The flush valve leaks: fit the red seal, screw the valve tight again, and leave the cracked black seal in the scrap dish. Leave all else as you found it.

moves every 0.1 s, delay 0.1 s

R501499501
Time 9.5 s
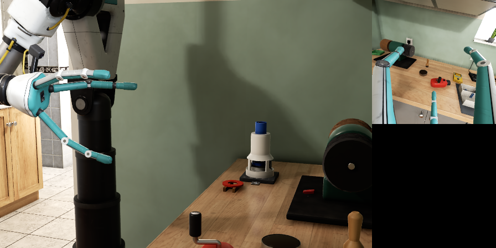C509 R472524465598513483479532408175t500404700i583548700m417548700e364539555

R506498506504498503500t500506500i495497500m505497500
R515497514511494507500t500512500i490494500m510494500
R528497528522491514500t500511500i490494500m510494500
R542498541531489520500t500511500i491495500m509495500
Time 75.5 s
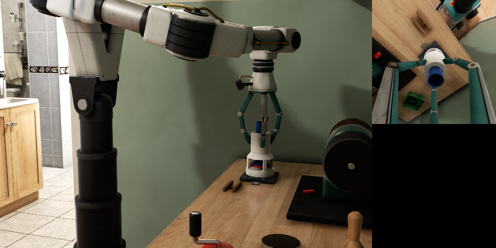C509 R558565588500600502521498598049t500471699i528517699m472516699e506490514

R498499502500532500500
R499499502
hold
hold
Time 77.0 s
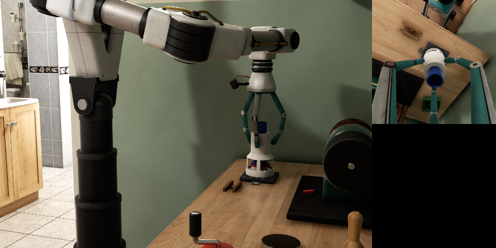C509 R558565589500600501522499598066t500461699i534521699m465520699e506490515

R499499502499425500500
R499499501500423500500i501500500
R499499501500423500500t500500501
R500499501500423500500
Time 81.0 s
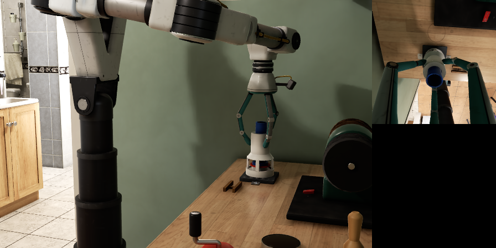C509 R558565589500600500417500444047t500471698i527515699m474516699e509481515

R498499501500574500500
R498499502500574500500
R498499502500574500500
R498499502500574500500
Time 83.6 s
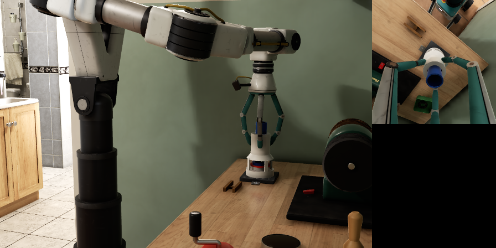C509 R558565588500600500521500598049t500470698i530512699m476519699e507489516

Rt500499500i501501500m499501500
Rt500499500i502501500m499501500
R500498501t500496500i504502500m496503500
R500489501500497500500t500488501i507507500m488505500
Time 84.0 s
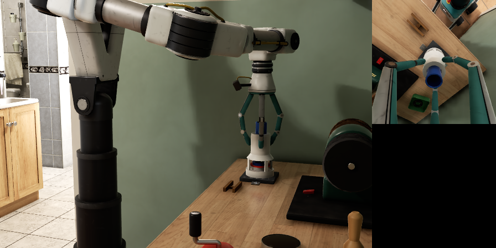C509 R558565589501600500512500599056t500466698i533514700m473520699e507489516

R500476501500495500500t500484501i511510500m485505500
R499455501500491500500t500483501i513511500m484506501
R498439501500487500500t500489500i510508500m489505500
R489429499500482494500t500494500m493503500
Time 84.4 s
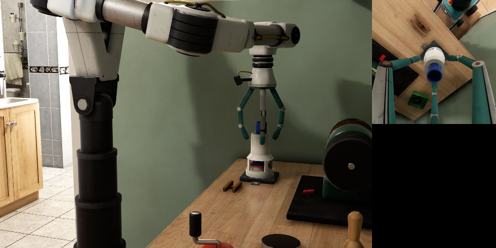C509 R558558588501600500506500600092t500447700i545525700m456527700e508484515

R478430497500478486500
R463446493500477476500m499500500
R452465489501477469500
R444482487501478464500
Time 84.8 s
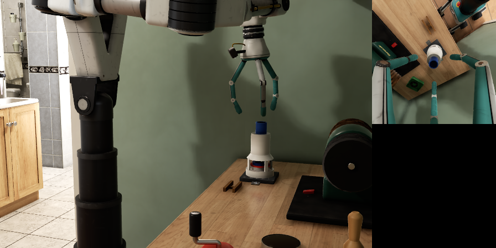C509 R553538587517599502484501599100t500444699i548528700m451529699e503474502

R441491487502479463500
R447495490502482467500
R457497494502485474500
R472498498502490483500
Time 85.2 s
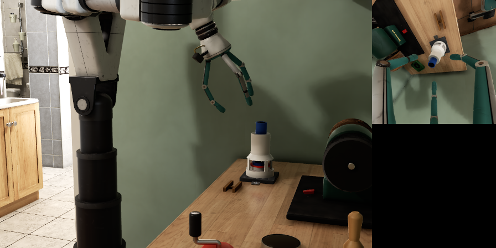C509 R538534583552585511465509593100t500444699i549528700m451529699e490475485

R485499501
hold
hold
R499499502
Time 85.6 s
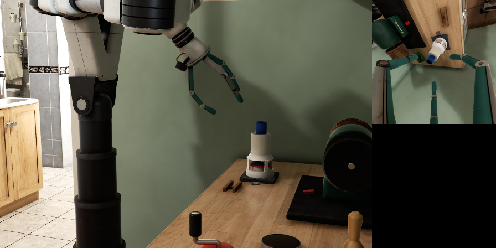C509 R534533582560578516460511591100t500444699i549528700m451529699e487477482

hold
hold
hold
hold
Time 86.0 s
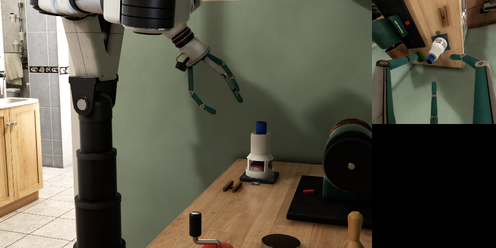C509 R534533582560579516460511591100t500444699i549528700m451529699e487477482

hold
hold
R499499501
hold
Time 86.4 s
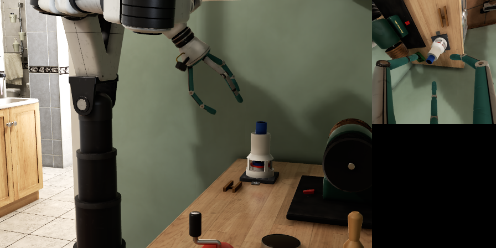C509 R534533582560579516460511591100t500444699i549528700m451529699e487477482

done
